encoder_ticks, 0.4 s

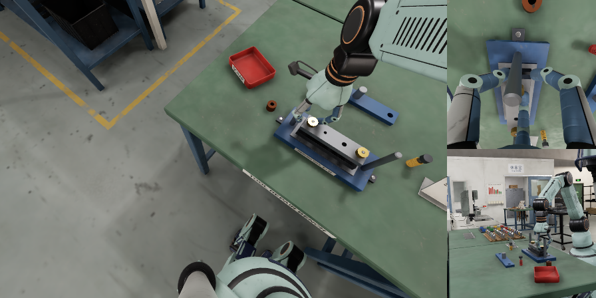R joints -32 12 101 -7 58 63, 387 235 81, 0 0 -100, 88 -47 0, 39, tips 0 -26 147, 21 12 146, -25 20 147. Torso joints 160. Base. Camera 27 247 534, 28 22 -93, 62 -78 0
1689,2185,3200,1969,2703,2761,39,0,-26,147,21,12,146,-25,20,147,160,0,0,2048

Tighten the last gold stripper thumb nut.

1747,2138,3266,1984,2676,2703,33,0,-25,146,22,13,146,-21,11,146,160,0,0,2049
